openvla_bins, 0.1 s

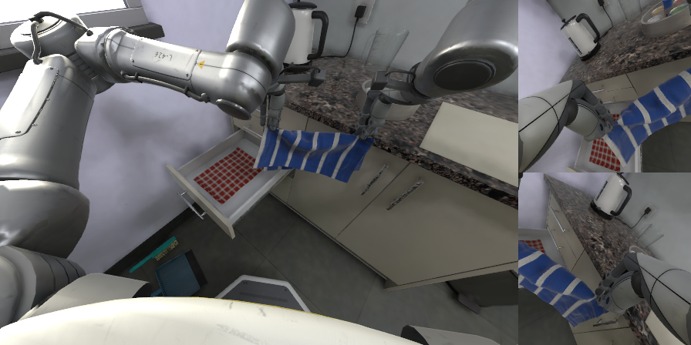R 261 -102 433, 0 63 77, 17 -76 62, 0, tips 17 40 134, 25 53 135, 6 52 136, -11 52 132. L 37 -130 458, 0 63 77, -16 76 -63, 0, tips 17 -41 134, 25 -53 135, 7 -52 136, -11 -52 132. Base. Camera 1205, 0 -63 -77

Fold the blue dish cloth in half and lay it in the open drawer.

128 133 134 128 128 128 0 128 128 128 128 128 128 128 128 128 128 128 128 128 132 133 128 128 128 1 128 128 128 128 128 128 128 128 128 128 128 128 128 128 128
